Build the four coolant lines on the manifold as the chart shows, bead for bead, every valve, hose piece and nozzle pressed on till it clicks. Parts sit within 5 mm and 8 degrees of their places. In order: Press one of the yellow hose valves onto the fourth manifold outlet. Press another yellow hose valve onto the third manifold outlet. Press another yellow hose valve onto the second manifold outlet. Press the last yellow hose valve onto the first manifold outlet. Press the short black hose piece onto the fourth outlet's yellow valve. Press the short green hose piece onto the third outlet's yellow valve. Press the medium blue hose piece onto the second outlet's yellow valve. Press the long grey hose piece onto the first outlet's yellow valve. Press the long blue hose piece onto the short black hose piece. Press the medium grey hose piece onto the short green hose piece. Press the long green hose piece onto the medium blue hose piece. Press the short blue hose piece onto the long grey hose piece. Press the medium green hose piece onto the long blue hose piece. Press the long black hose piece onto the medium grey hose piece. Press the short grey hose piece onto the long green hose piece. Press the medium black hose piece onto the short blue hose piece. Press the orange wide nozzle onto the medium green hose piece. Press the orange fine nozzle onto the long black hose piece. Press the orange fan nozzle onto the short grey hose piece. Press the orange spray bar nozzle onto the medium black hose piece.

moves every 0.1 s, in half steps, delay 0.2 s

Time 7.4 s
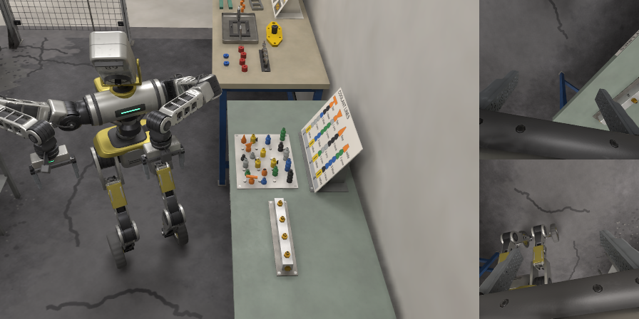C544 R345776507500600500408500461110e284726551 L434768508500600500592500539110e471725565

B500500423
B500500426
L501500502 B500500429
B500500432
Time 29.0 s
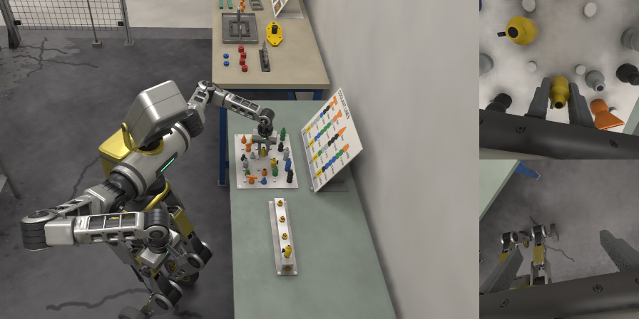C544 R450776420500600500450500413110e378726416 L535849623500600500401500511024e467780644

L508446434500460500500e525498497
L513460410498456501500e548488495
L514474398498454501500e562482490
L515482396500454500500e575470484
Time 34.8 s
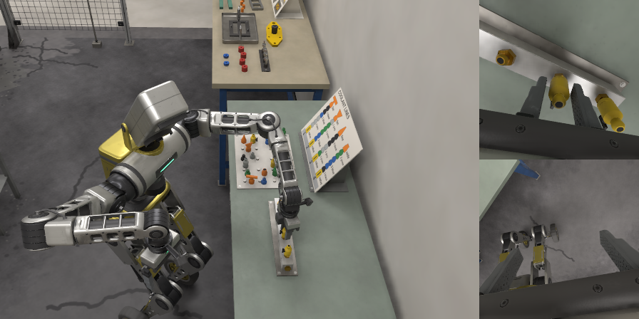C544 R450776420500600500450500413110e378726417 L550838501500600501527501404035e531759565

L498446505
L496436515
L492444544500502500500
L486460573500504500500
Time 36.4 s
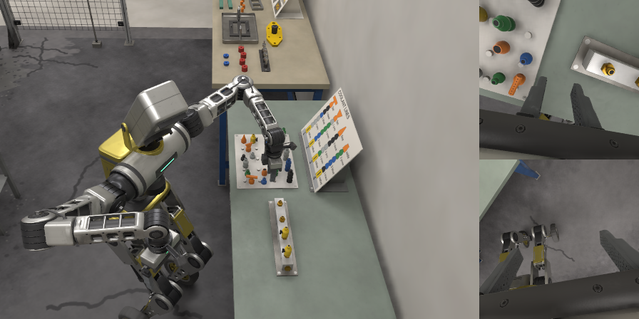C544 R450776420500600500450500413110e378726416 L538827569500600500517500401035e502764631

L479510610503506501500e400556545
L480510611503506501500
L480510611
L478510612502504499500
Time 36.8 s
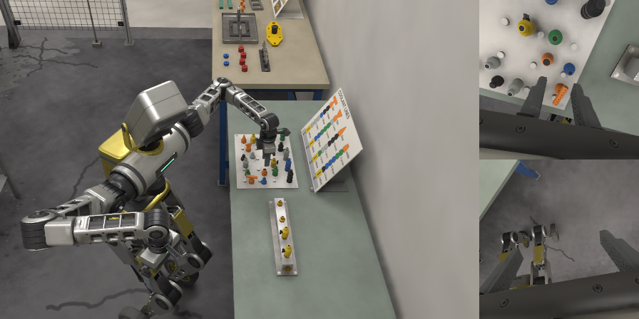C544 R450776420500600500450500413110e378726416 L534828590500600500513500401035e486772640

L479510610502504499500e419528507
L479510610501504502500e430524502
L480512611501506502500e440516500
L479512610e449506500
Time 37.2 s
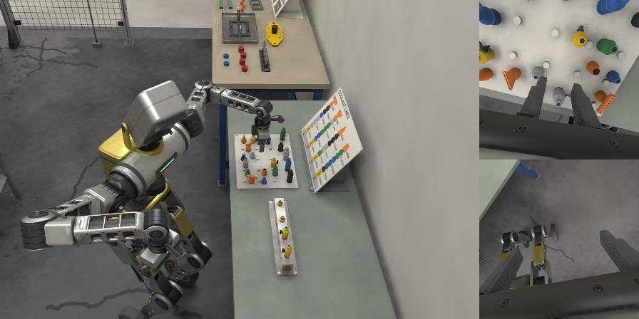C544 R450776420500600500450500413110e378726416 L529831617500600500510500401035e462781644

L480514602502504499500e460502499
L482516593502504499500e471500499
L487520575502504499500e481502498
L489522556
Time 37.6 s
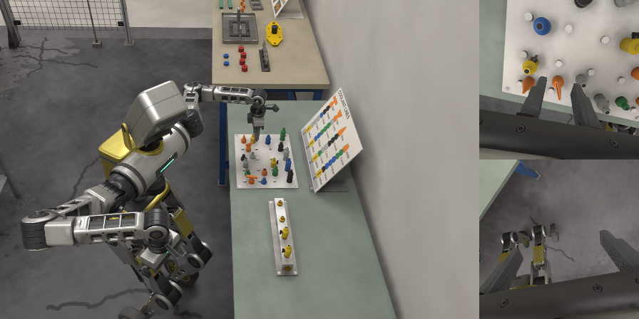C544 R450776420500600500450500413110e378726417 L525834639500600500507500400035e453782644

L494520534500502500500
L497516517
L500510504
hold
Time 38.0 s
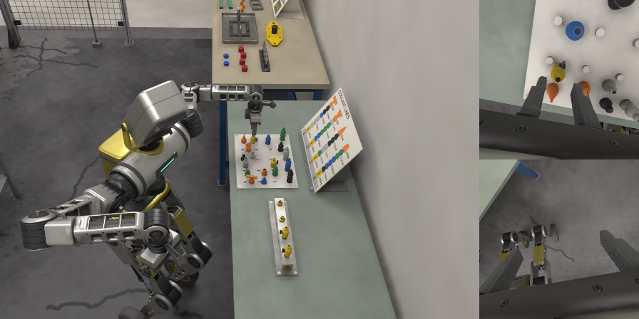C544 R450776420500600500450500413110e378726417 L524838647500600500505500400035e451783644

hold
hold
L502514499
L502528499
L503540501e503514496
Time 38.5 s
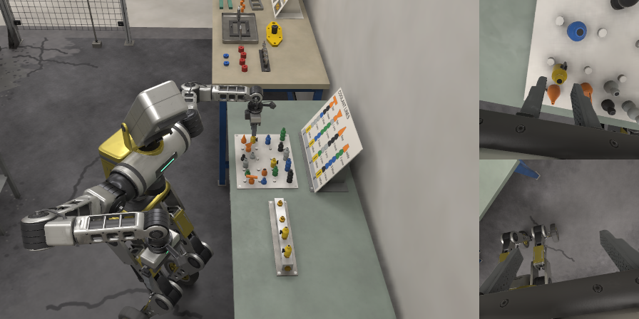C544 R450776420500600500450500413110e378726417 L524839648500600500505500400035e451783644

L500546500
L500542500
L500532500
L500520500
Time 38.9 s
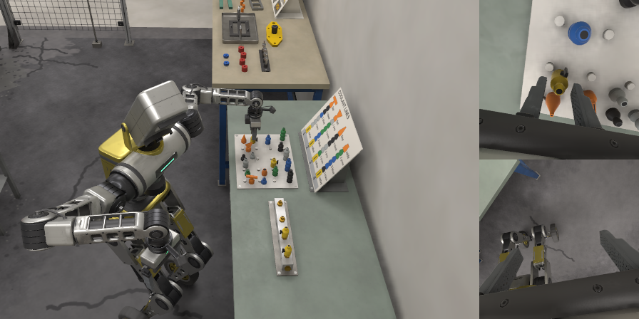C544 R450776420500600500450500413110e378726417 L524847647500600500505500400035e452785643

L500512500
L500506500
hold
hold
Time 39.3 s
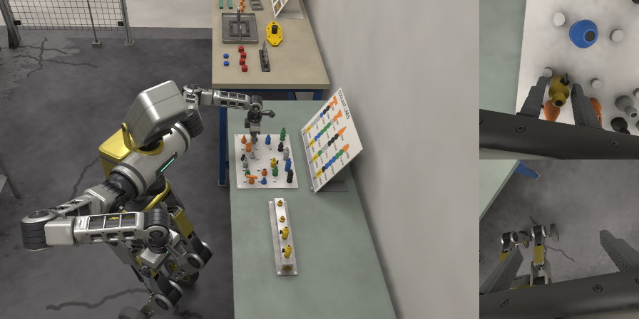C544 R450776420500600500450500413110e378726417 L524852647500600500505500400035e453785643

L500500500500500500465
hold
hold
hold
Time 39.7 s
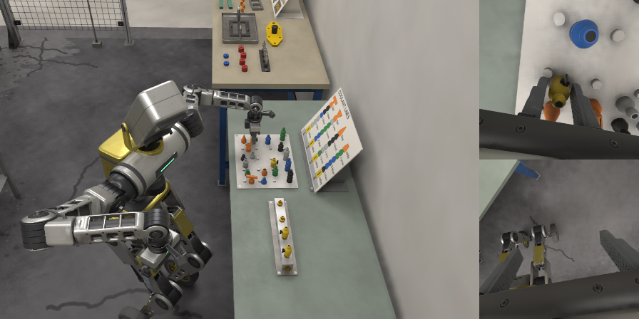C544 R450776420500600500450500413110e378726417 L524852647500600500505500400024e453785643

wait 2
L500486500
L500468500e498496501
L499448498500504500500e492492502
L501436493500510500500e497486504
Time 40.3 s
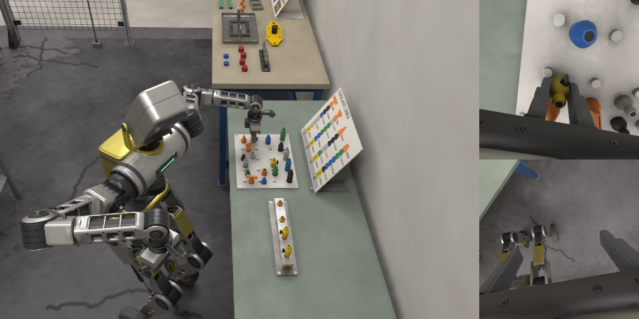C544 R450776420500600500450500413110e378726417 L524849647500600500505500400024e452785643

L507442468501526502500e504484505
L514456440501544502500e513486505
L519472418500556500500e524488504
L522480403498564501500e531488505
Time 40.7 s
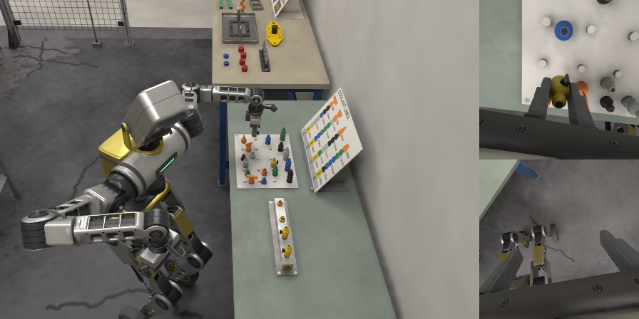C544 R450776420500600500450500413110e378726417 L525837641500600501486501401024e453782644

L523488394498566501500e544488504
L522492392500566500500e554486501
L523494394500568500500e562484499
L523494394498568501500e571482495
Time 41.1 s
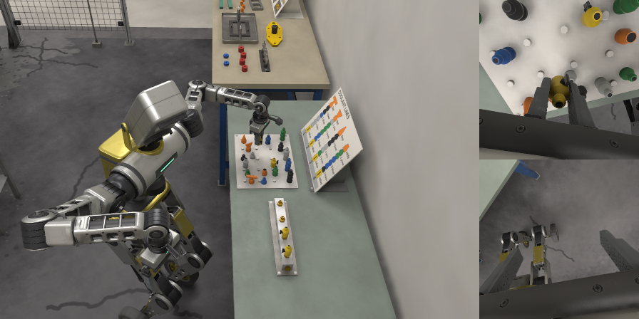C544 R450776420500600500450500413110e378726417 L529834622500600500447500415024e459780645

L523494394498566501500e578474492
L523494394500566500500e587472483
L523496394498568501500
L524494396497566499500
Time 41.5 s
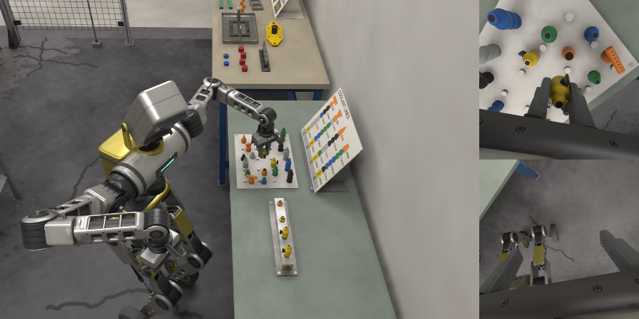C544 R450776420500600500450500413110e378726417 L534833596500600501409500458024e479774642

L521496395498566501500
L523494394500566500500
L523494394500568500500
L523494394497568499500
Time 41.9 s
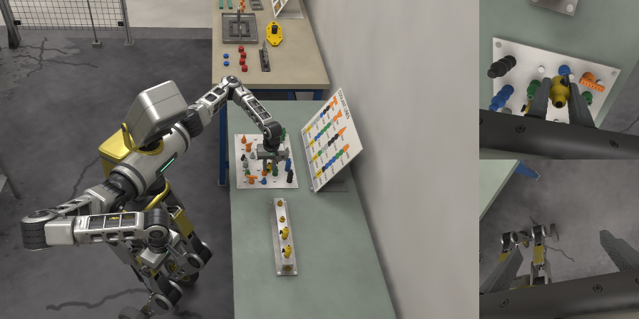C544 R450776420500600500450500413110e378726417 L539831573500600501400500507024e500765633

L523494394497566499500e579462416
L523494394500566500500
L524494396500566500500
L522496397498566501500
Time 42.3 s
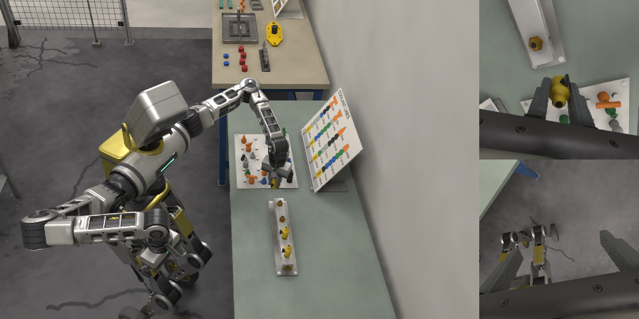C544 R450776420500600500450500413110e378726417 L543830553500600500413500549024e514759620

L520500402497562499500
L518504412499556498500
L516510431500546500500
L513514447500536500500
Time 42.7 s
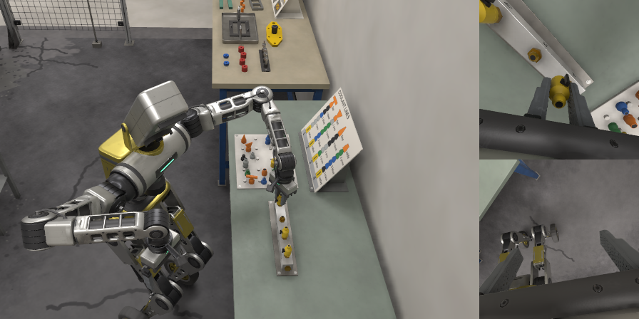C544 R450776420500600500450500413110e378726417 L547830531500600500445500584024e526755600

L507514468497524499500
L504514485499514498500
L501510497500506500500
L500504500
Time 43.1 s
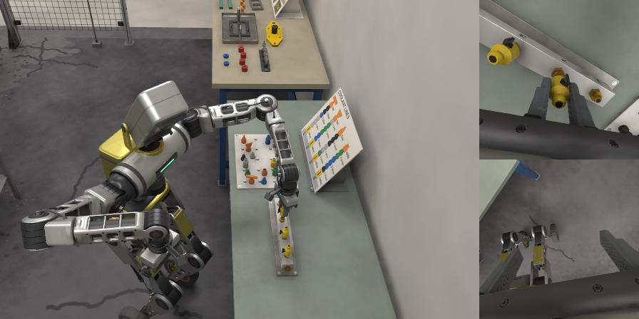C544 R450776420500600500450500413110e378726417 L549833521500600500467500595024e530756587

hold
hold
L500510500
L500522500
L500526500
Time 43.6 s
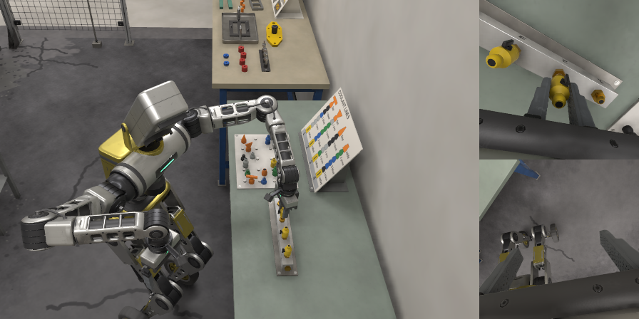C544 R450776420500600500450500413110e378726417 L549834521500600500468500595024e530757587

L500522500
L499520503e501502497
L498522505501500502500
L499528507
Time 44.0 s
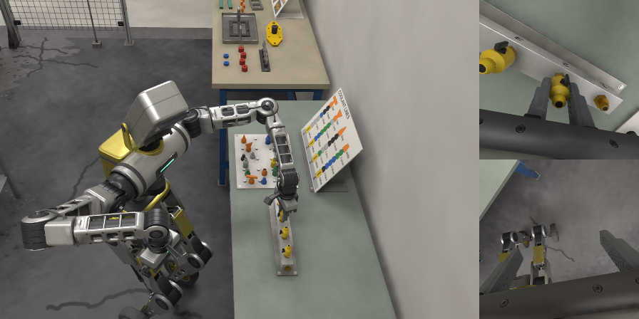C544 R450776420500600500450500413110e378726417 L549838521500600499468501595024e530758586

L499532507504500503500
L499532507
hold
hold
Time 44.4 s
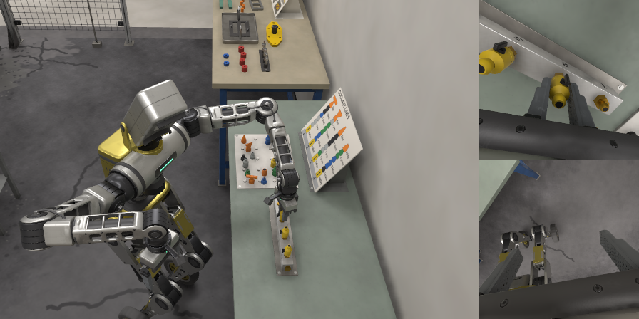C544 R450776420500600500450500413110e378725416 L549838521500600500468500595024e530758586

L500518504
L501504502500500500500
L502500499499500498500
L502496499
hold
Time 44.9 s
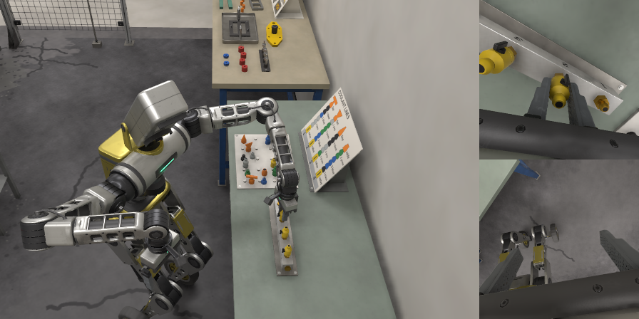C544 R450776420500600500450500414110e378726416 L549838521500600500468500595024e530758586

hold
L502498499499500498512
L502500499
hold
hold
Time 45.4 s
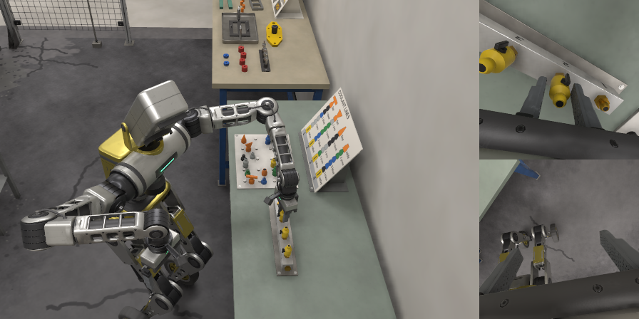C544 R450776420500600500450500413110e378725416 L549838521500600499468501595036e530758586

hold
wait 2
L498486501
L499468503
L500446504
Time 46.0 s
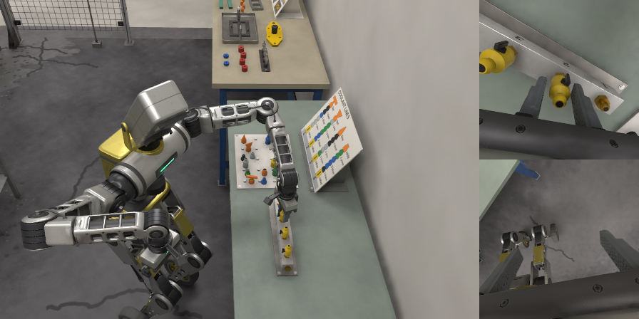C544 R450776420500600500450500413110e378726416 L549837521500600499468501595036e530758586

L499438512501498502500
L498446538501496502500
L497464568500494500500
L495486593500494500500e467498584
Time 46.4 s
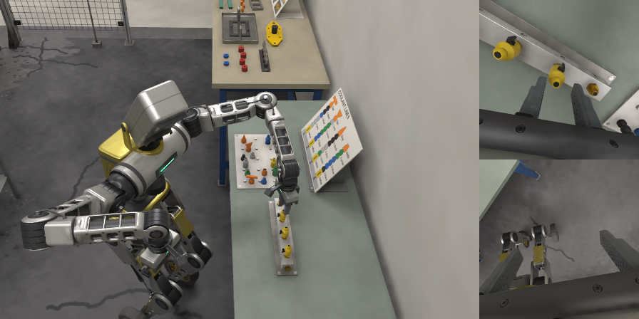C544 R450776420500600500450500413110e378726416 L549826525500600500466500594036e528754592

L495500606500494500500e457504591
L495508611501492502500
L493514612501492502500
L494518614503492501500
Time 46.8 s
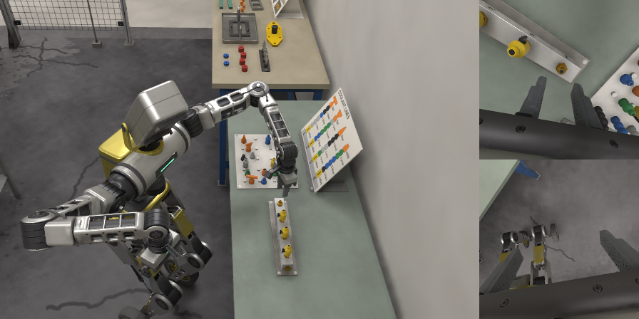C544 R450776420500600500450500413110e378726417 L548824546500600499462501592036e519755612

L495516611502492499500
L495516611502494499500
L495516611500494500500
L495518611501492502500
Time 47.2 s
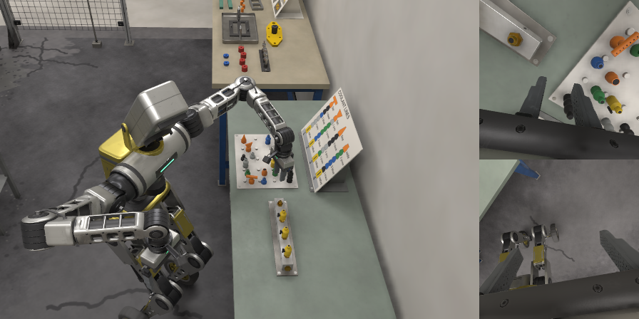C544 R450776420500600500450500413110e378726417 L547828571500600499457501590036e505762629

L494518609503492501500
L495520602502492499500
L495522593500494500500
L496526575500494500500e459520515
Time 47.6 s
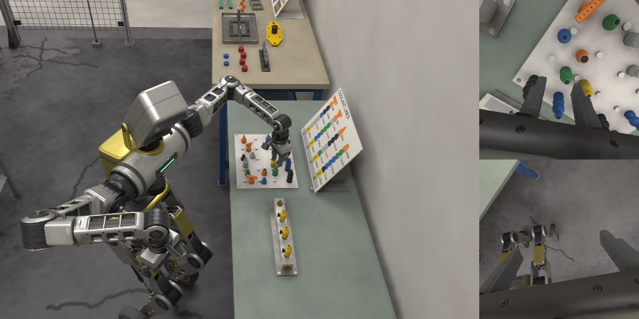C544 R450776420500600500450500413110e378726417 L546832594500600499452501588036e490769639

L497524555502496499500e471518509
L499522531502498499500
L501518515
L501510506
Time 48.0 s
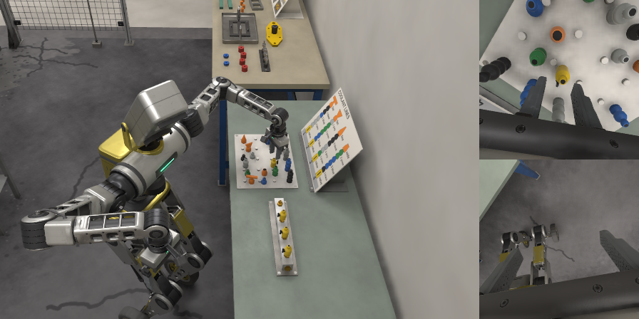C544 R450776420500600500450500413110e378726416 L546837606500600499449501586036e483772641

L501502502500498500500
hold
hold
L499514498
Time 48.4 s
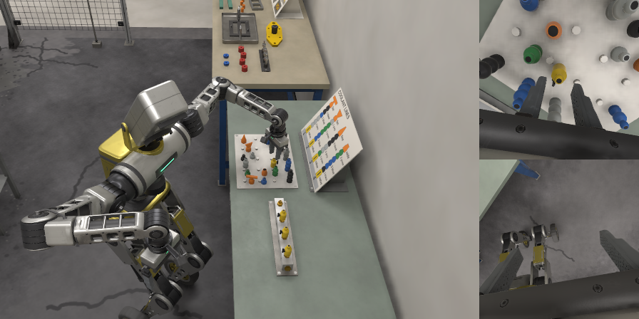C544 R450776420500600500450500413110e378726416 L546838607500600499448501586036e483772641

L499530498
L500542500
L500548500
L498544501
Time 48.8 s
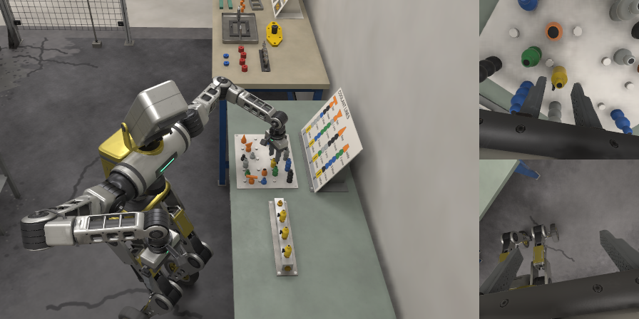C544 R450776420500600500450500413110e378726416 L546842607500600500448500586036e484772641

L500532500e515488495
L500522500e514488496
L499514498e510490498
hold
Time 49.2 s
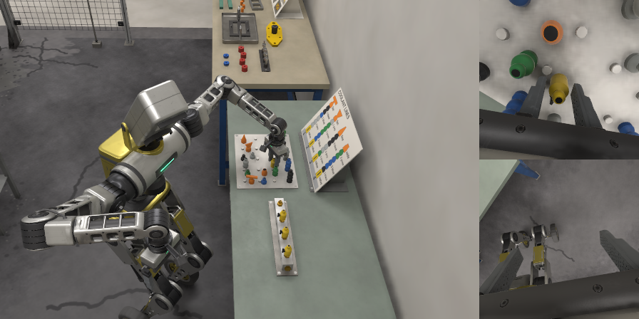C544 R450776420500600500450500413110e378725416 L546851607500600500448500586036e487770640

hold
hold
L500500500500500500464
hold
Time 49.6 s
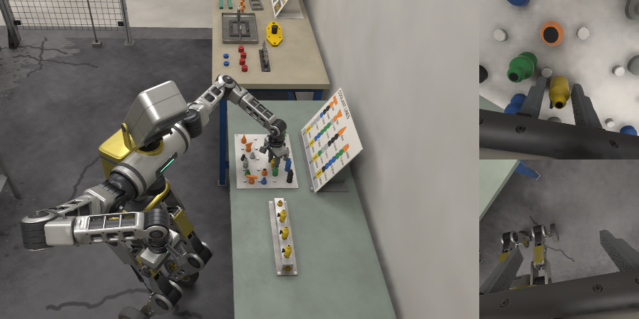C544 R450776420500600500450500413110e378726417 L546852607500600500448500586036e488769640

hold
hold
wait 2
L500486500
L500472500500498500500
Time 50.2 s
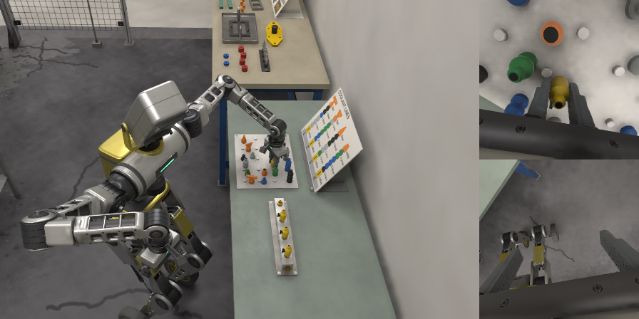C544 R450776420500600500450500413110e378726417 L546852607500600500448500586024e488769640

L499454498500482500500
L501444493500464500500
L502444481500448500500
L501450471500436500500
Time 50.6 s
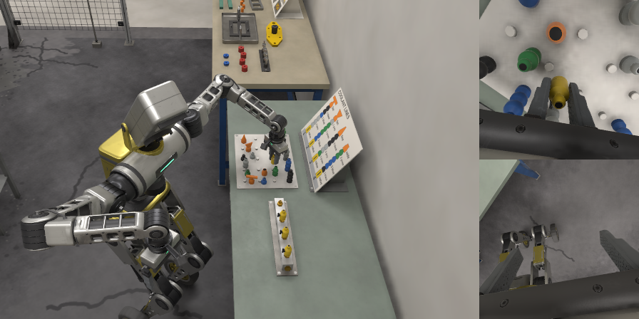C544 R450776420500600500450500413110e378726417 L546843606500600499437501578024e485769641

L503458459500430500500
L503466450500430500500
L502476444498430501500
L502482439498430501500
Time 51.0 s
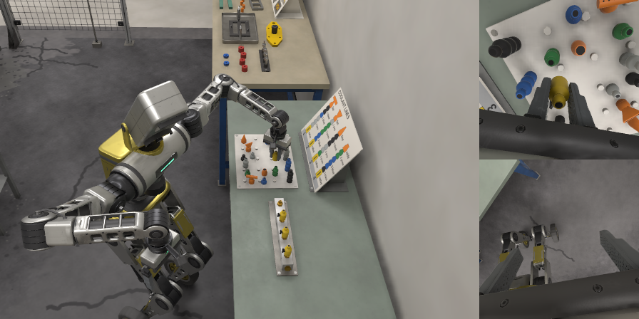C544 R450776420500600500450500413110e378726417 L546833598501600500408501539024e488768640

L504486438500430500500
L504490438500430500500
L504494438500430500500
L504496438498430501500
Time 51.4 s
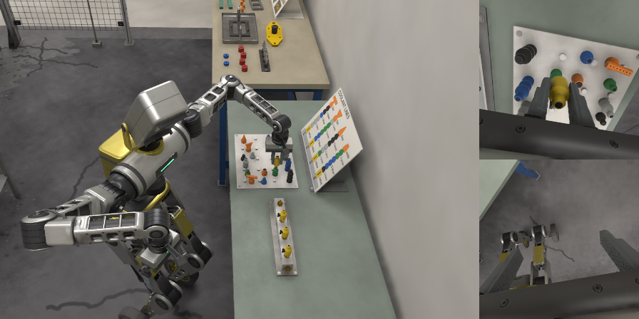C544 R450776420500600500450500413110e378726417 L547830586500600500400500494024e494766637

L503498437498430501500
Re502500499 L501498437499430498500e542484467
L504498438499430498500
L504496438499428498500
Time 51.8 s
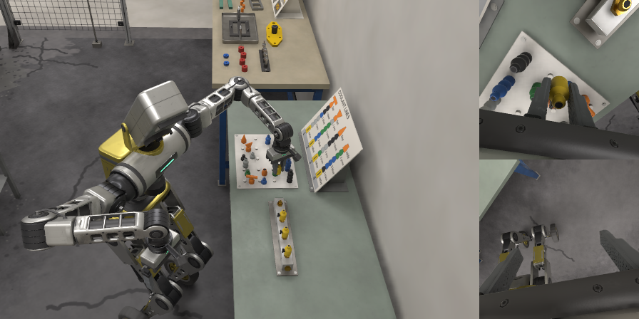C544 R450776420500600500450500413110e378726417 L547830573500600500416500445024e503765631

L501500437498428501500
L503500437498430501500
L504502438500430500500
L502504439500430500500
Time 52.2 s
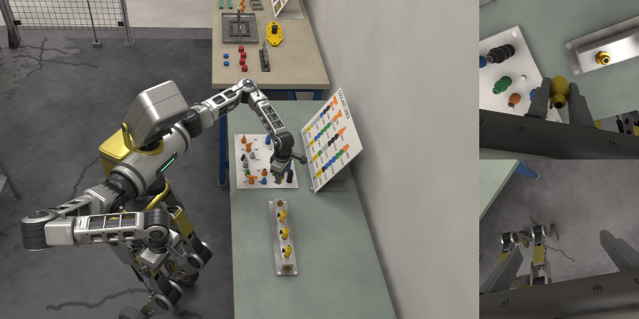C544 R450776420500600500450500413110e378726416 L548829558500600500461500408024e514761620

L502506444500436500500e534488451
L503508450500444500500
L503510461499452498500
L502514472498462501500
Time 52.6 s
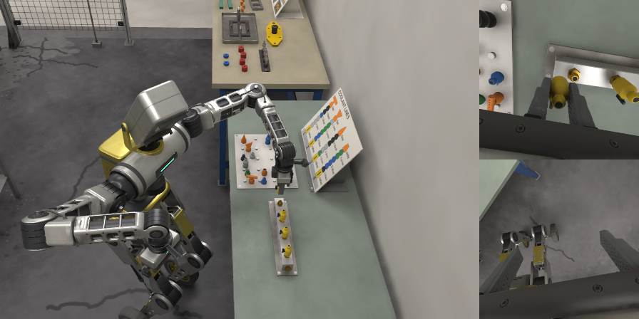C544 R450776420500600500450500413110e378726416 L548830547500600501502501400024e520760612

L501514484498476501500
L499510494500486500500
hold
L500502500500498500500
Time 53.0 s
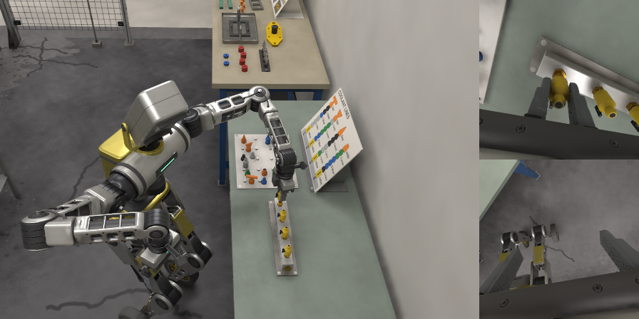C544 R450776420500600500450500413110e378726416 L548833541500600500528500404024e523760606

hold
L500500500
L500502500
L500510500
L500522500
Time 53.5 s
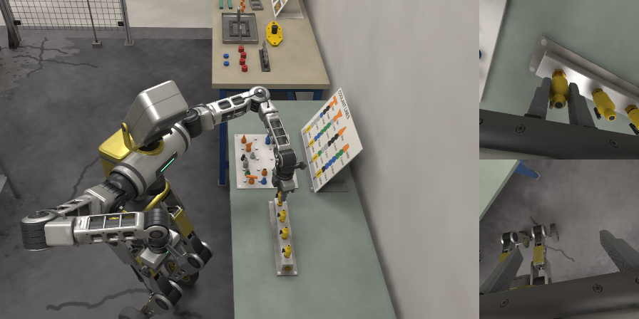C544 R450776420500600500450500413110e378726416 L548834541500600500529500404024e523760606

L500524500
L501522502
L499520503
L497520504501500502500
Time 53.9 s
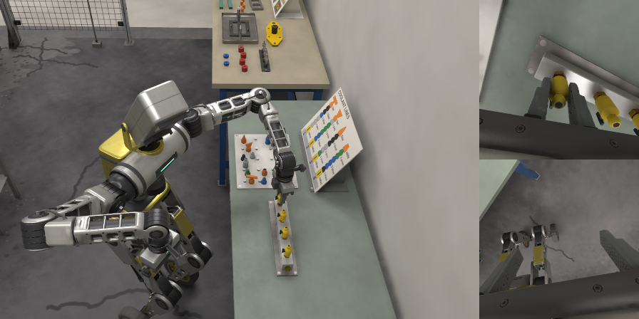C544 R450776420500600500450500413110e378726416 L548837541500600500529500404024e524761606

L498526505
L496530506
L496530506
hold
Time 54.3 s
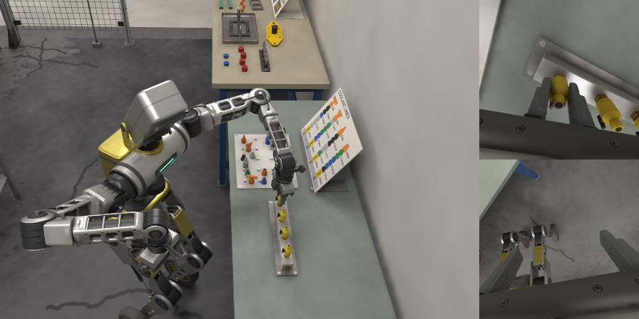C544 R450776420500600500450500413110e378726416 L548838542500600500529500404024e524762605

hold
L497516504
L500504500502500499500
L500500500
L500496500
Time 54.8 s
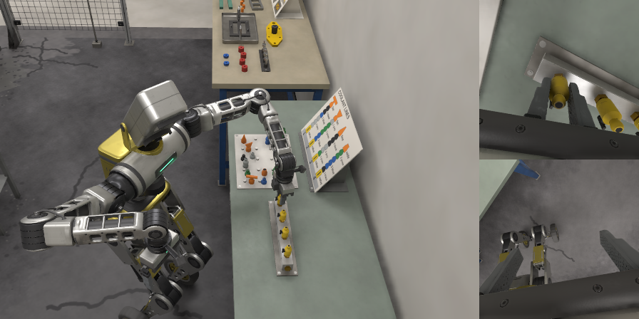C544 R450776420500600500450500413110e378726416 L548838542500600500529500404024e524762605

hold
hold
L500498500500500500512
L500500500
hold
